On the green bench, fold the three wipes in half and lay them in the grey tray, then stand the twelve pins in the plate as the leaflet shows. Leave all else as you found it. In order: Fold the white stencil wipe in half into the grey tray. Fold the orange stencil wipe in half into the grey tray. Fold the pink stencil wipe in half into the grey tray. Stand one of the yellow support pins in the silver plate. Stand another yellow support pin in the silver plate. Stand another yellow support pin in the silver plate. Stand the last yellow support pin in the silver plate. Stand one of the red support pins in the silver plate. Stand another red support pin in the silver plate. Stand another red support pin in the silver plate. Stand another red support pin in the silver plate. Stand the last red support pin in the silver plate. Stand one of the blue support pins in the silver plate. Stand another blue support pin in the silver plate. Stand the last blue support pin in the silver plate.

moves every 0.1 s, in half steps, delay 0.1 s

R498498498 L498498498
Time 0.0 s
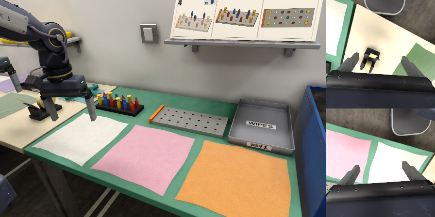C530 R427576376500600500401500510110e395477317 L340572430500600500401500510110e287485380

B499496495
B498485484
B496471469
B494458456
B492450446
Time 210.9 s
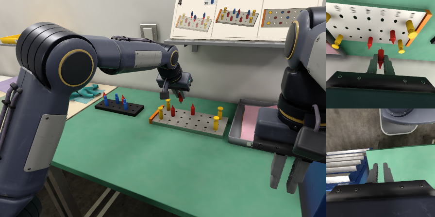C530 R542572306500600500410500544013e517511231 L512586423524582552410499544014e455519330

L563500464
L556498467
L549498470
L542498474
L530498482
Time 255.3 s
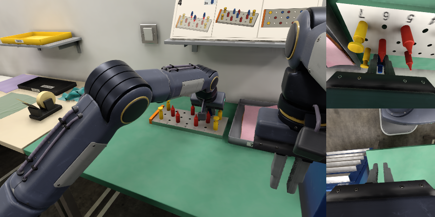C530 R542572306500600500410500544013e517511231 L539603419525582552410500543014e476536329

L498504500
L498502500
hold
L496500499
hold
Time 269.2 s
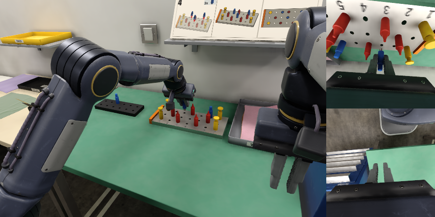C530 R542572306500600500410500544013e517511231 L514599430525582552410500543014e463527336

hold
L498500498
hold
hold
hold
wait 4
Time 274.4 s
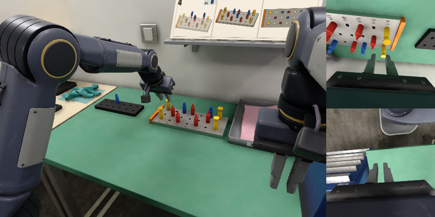C530 R542572306500600500410500544013e517511231 L493590428525582552410500543024e448516330

L420500530
L417498533
L411498534
L413498533
L413498533
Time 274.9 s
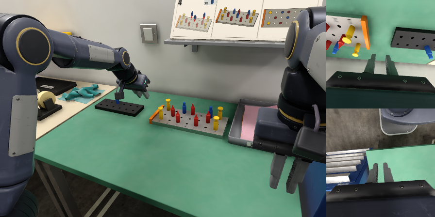C530 R542572306500600500410500544013e517511231 L471590437525582552410500543024e434514337

L416498531
L416498531
L420498530e469506520
L429498528
L436498523
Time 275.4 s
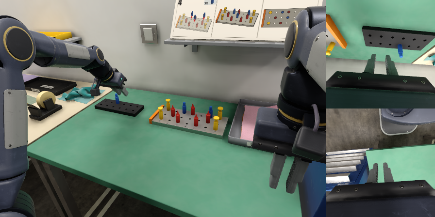C530 R542572306500600500410500544013e517511231 L448590446525582551410500543024e422514343

L440498522
L453498517
L462500514
L477506513
L489512514
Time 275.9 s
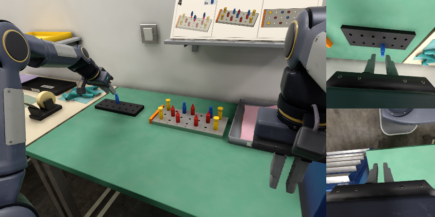C530 R542572306500600500410500544013e517511231 L435590452525582551410500543024e417516347

L501522516
L506528518
L510532519
L508532520
L510530519
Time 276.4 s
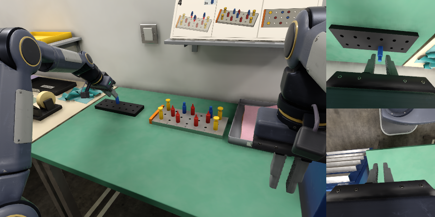C530 R542572306500600500410500544013e517511231 L436597457525582551410500543024e418520353

L509528516
L506522511
L504518509
L505510507
L503506505
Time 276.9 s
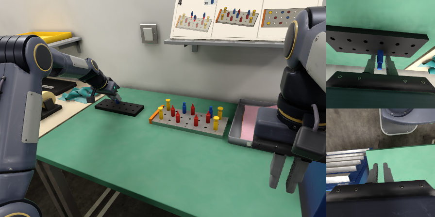C530 R542572306500600500410500544013e517511231 L438604461525582551410500543024e420525359

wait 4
L498498498500500500496
hold
L500498498
hold
hold
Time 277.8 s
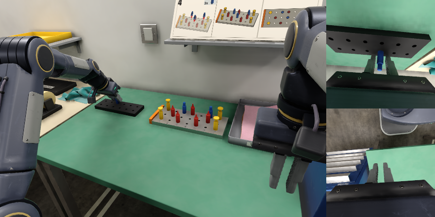C530 R542572306500600500410500544013e517511231 L438605462525582551410500543020e420525359

hold
L498498498500500500480
hold
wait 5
L500496500
L500492500
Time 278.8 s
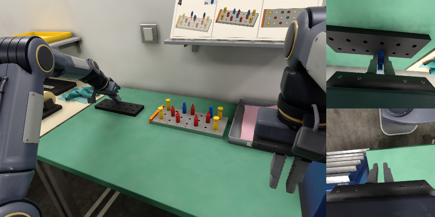C530 R542572306500600500410500544013e517511231 L438605461525582551410500543014e420525359

L498490498
L498484498
L498480498
L498476500502500500500
L500472498
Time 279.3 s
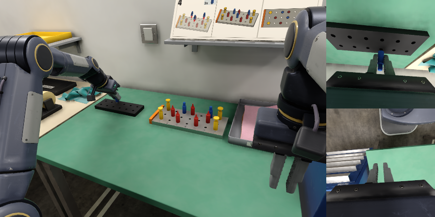C530 R542572306500600500410500544013e517511231 L438602462525582551410500543014e420525358

L502468498
L502462498
L503458497
L505456495e509492488
L508466493
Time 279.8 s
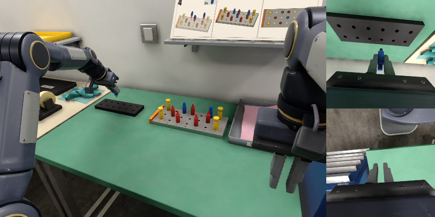C530 R542572306500600500410500544013e517511231 L439593461525582552410500543014e420522356

L510476494
L512486492
L519494488
L529498482
L536498477
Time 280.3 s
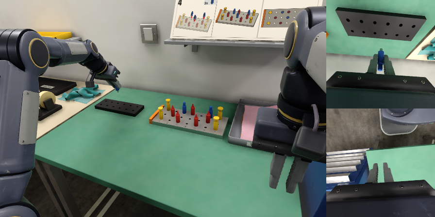C530 R542572306500600500410500544013e517511231 L442587460525582552410500543014e422521353

L547498473
L555498471
L562500466
L568500461
L572498458
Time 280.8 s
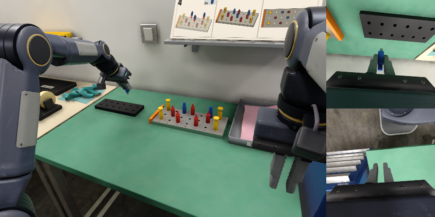C530 R542572306500600500410500544013e517511231 L456587452525582552410500543014e428518348

L575498457
L579498458e545496471
L579498458e549498472
L581500454e548500469
L579500456
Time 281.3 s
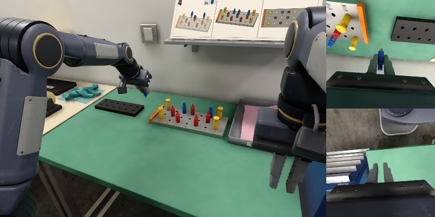C530 R542572306500600500410500544013e517511231 L477587441525582552410500543014e438516339

L579498456
L574498459
L572498460
L570498462
L563498464
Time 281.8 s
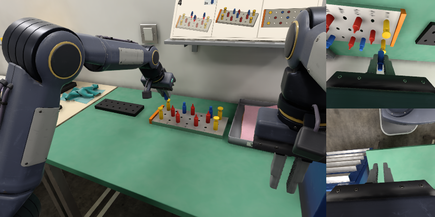C530 R542572306500600500410500544013e517511231 L499587429525582552410500543014e450517331

L554498469
L547500473
L540498478
L530498482
L521500486
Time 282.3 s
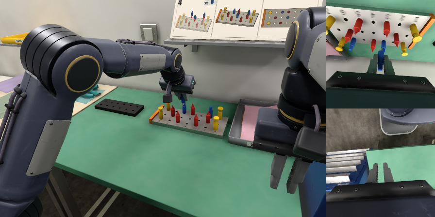C530 R542572306500600500410500544013e517511231 L514587421525582552410500543014e458520326

L512506490
L508514493
L503526497
L503534497
L503534497
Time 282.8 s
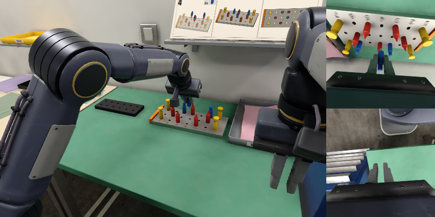C530 R542572306500600500410500544013e517511231 L518591419525582552410500543014e461522325

L500530498
L498526498
L498522498
L498518500e510508500
L498512500
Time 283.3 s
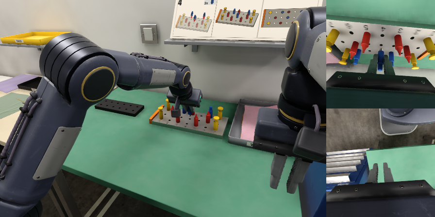C530 R542572306500600500410500544013e517511231 L518599418525582552410500543014e464524326

hold
hold
hold
L498500500
L498502498
L498504498
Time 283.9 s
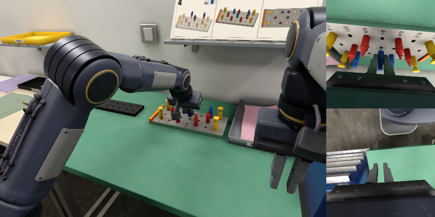C530 R542572306500600500410500544013e517511231 L519601418525582552410500543014e465525326

L498506500
L498506500
L496506499
hold
L498502500
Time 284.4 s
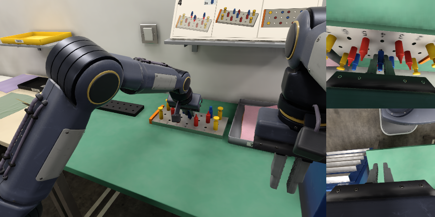C530 R542572306500600500410500544013e517511231 L518603418525582552410500543014e465525327

hold
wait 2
L498500498
L498504498
L498506500
L498506500
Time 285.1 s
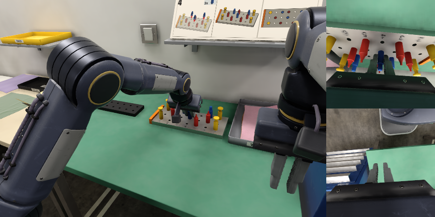C530 R542572306500600500410500544013e517511231 L519604418525582552410500543014e466525327

hold
hold
L498500500
L498498500498500500510
hold
hold
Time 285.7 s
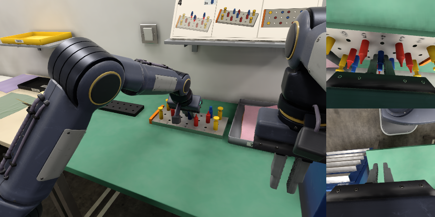C530 R542572306500600500410500544013e517511231 L519605418525582552410500543014e466525327

hold
hold
L497498497
hold
hold
hold
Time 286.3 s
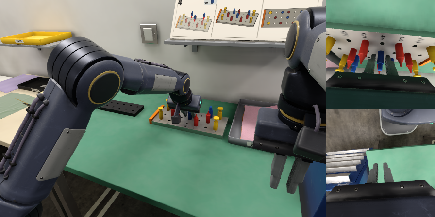C530 R542572306500600500410500544013e517511231 L518605418525582551410500543024e465525327

L497494497
L495488493
L492480488
L491474484
L490468479
L487464477
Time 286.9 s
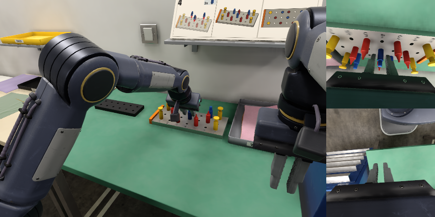C530 R542572306500600500410500544013e517511231 L517601416525582551410500543024e463523325

L485458474
R498498500500500500512 L485456472
L486456470
R498500500500500500524 L484456472500500500509
L481458473
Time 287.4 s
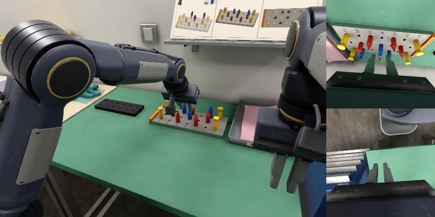C530 R542572306500600500410500544015e517511232 L514590409525582552410500543024e457517317

R497498497500500500520 L477460473500500500530
L467462471
R498498500500500498512 L457464470500500500527
L449464469e454478466
R498498500500500500512 L442466467500500500524
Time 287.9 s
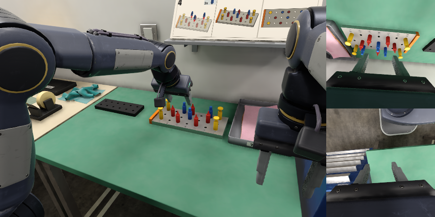C530 R542572306500600500410500544062e517511232 L507579401525582552410500544068e447511310

R497498497 L433468467
R497500497500500500512 L427470468500498502520
L425472468
R498498500500500500512 L427474468500500500504
L428478472
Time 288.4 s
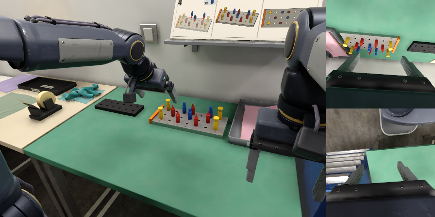C530 R542572306500600500410500544086e517511232 L488571393525582552410500543107e428506301

R498498500500500498512 L432480475
L438482476
L447486480
L456490484e473506474
L466492489e495506468
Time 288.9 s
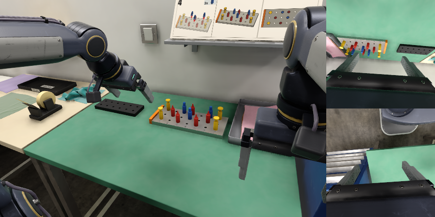C530 R542572306500600500410500544110e517511232 L471566386526582552410501544109e407506296

L479492491e506504473
L489496496e508502481
L494498499
L496500499
hold
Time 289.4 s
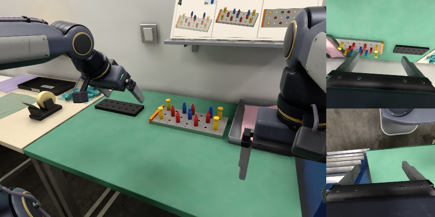C530 R542572306500600500410500544110e517511232 L466565384525582552410500543109e407507290

hold
hold
hold
hold
hold
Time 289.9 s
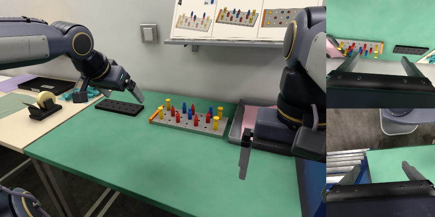C530 R542572306500600500410500544110e517511232 L466565384525582552410500543109e407507290

hold
hold
hold
hold
hold
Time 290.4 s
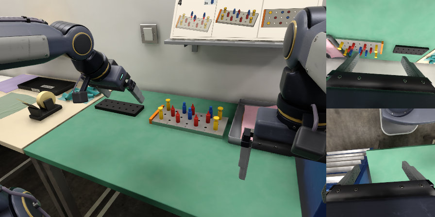C530 R542572306500600500410500544110e517511232 L466565384525582552410500543109e407507290

done
